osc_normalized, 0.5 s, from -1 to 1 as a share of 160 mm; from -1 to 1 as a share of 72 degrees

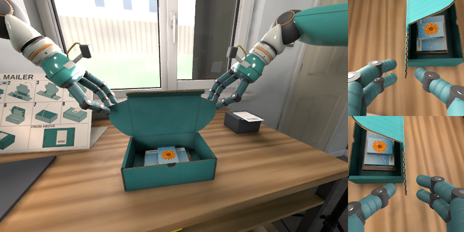R 604 -135 972, 11 60 -79, 96 14 25, 28, tips 0 -23 146, 12 22 147, -12 22 147. L 554 184 970, 28 -55 -79, -96 -14 -24, 24, tips 0 21 145, 12 -21 146, -12 -20 147. Base. Head 0 20. Camera 202 0 1070, 94 0 -35, 0 -100 0

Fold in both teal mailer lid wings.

[0.016, 0.091, -0.115, 0.000, 0.000, 0.000, 0.84, 0.000, 0.046, 0.000, 0.000, -0.043, 0.000, 0.000, -0.047, 0.000, 0.043, -0.079, -0.114, 0.000, 0.000, 0.000, 0.86, 0.000, -0.036, 0.000, 0.000, 0.035, 0.000, 0.000, 0.043, 0.000, 0.000, 0.000, 0.000, 0.000, 0.000]
